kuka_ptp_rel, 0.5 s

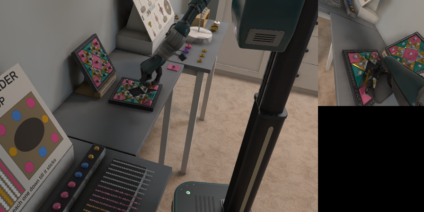R joints 30 68 -83 118 4 -30 59, 368 -175 840, 4 3 -100, 85 53 5, 2, tips 18 34 106, 19 57 108, 7 45 65, -10 42 58, -22 41 52. Torso joints 827. Base. Camera 333 1042 1640, -1 -80 -60, -100 -5 8

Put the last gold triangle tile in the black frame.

PTP_REL {A1 -1.35, A2 -1.32, A3 0.48, A4 -1.75, A5 -1.64, A6 0.40, A7 0.96}
GRIP(0.0)
